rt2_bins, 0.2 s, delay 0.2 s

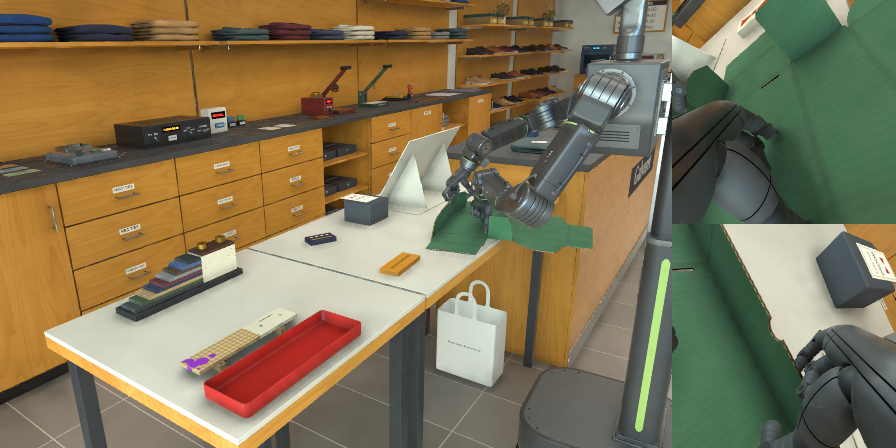R 524 -58 865, -15 -12 -98, 80 57 -19, 30, tips 13 11 91, 13 70 90, 5 37 63, -8 34 56, -18 33 50. L 413 -3 810, 1 0 -100, -41 91 0, 64, tips 13 13 102, 13 -91 103, 5 -37 62, -8 -34 56, -18 -33 50. Base. Camera -145 1663 1372, 54 -78 -31, -83 -56 -3

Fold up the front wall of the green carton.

0 128 128 128 128 128 128 205 128 128 128 128 127 128 128 128 128 128 128 128 128 128 128 128 128 128 128 128 128 102 128 128 127 128 129 128 128 128 128 128 128 128 128 128 128 128 128 128
